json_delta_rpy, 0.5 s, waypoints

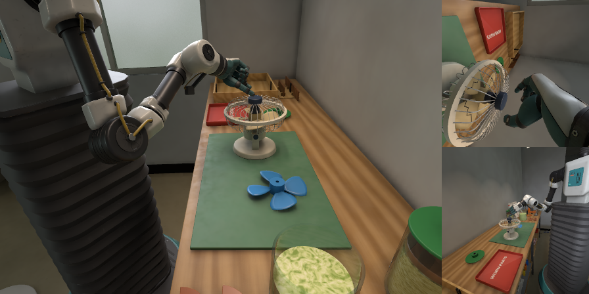R 427 -346 239, 52 -61 -60, 76 65 1, 39, tips 15 9 125, 15 83 126, 6 44 74, -10 40 66, -21 39 60. Base. Camera -258 -802 490, 66 57 -49, 63 -77 -5

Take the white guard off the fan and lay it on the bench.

{"arm": {"position": {"x": 8.3, "y": -6.2, "z": -27.2}, "rotation": {"roll": 2.2, "pitch": 2.6, "yaw": -4.0}, "grip": 0.38, "thumb": {"thumb_x": 0.0, "thumb_y": 2.0, "thumb_z": 0.0}, "index": {"index_x": -0.5, "index_y": -0.7, "index_z": -0.4}, "middle": {"middle_x": 0.0, "middle_y": 0.0, "middle_z": 0.2}, "ring": {"ring_x": 0.0, "ring_y": 0.0, "ring_z": 0.1}, "little": {"little_x": 1.0, "little_y": 0.0, "little_z": 0.0}}, "base": {"forward": 0.1, "left": 0.0, "turn_left": 0.0}}
